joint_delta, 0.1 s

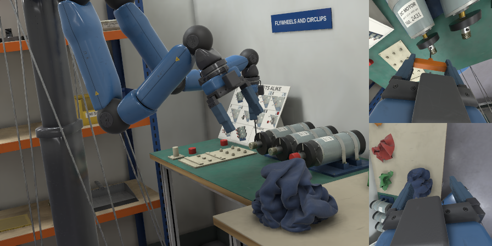R joints 12 6 125 0 -105 33, 505 -307 330, 43 -9 -90, -65 -72 -24, 94. L joints 29 20 85 0 -104 -32, 494 447 200, 1 1 -100, -5 -100 -1, 75. Torso joints 823. Camera 595 -1547 562, -19 97 -18, 98 17 -11

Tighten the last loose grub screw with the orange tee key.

L500498500500503497490
